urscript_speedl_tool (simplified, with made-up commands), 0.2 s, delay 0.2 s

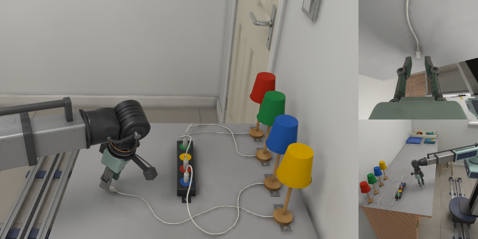R -172 648 669, -32 93 17, -45 0 -89, 32. Camera 692, 1 56 83, 100 -1 0

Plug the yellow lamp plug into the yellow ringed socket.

speedl(in_tool([0.025, -0.001, 0.037, -0.04, -0.55, 0.02]), a=5)
rq_move(171)
